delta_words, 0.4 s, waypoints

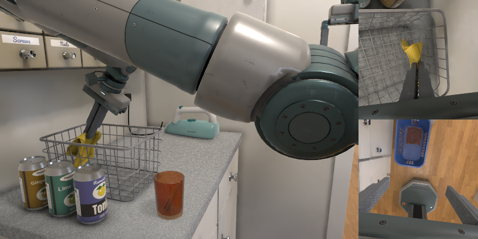R 477 18 733, 0 100 0, 93 0 -36, 128. L -281 201 768, -50 84 19, -79 -54 30, 3. Camera 1254, 0 21 98, 100 2 0

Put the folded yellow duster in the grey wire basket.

R right 1 tipaway 0 L right 67 down 72 near 27 tipnear 6 tipright 17 close 2
